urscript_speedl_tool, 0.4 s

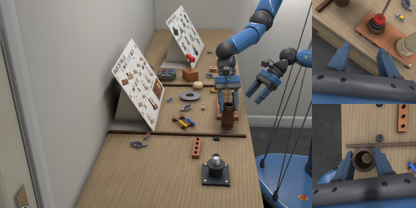R 254 687 1321, 0 85 -53, -100 0 -1, 44. L 385 717 1467, -66 71 -24, -35 0 94, 60. Base. Camera 1614, -2 45 89, 100 4 0

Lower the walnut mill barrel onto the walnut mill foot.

speedl(in_tool([0.027, -0.015, -0.228, -0.05, -0.01, 0.10]), a=5) # right
rq_move(159) # right
speedl(in_tool([0.000, 0.000, 0.000, 0.00, 0.00, 0.00]), a=5) # left
rq_move(92) # left
set_base([0.000, 0.000, 0.000])
